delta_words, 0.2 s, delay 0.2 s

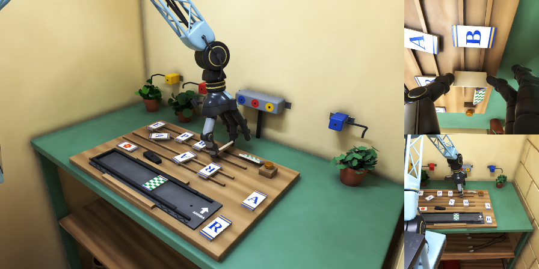R 70 451 829, 15 98 -12, 65 0 76, 70, tips 0 -50 176, 30 95 176, 0 43 178, -30 95 176. Camera 1330, 0 45 89, 100 -1 0

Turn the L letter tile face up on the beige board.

R left 3 down 1 away 2 tipnear 13 tipright 15 close 15t500506499i500500500m500491499r500500500
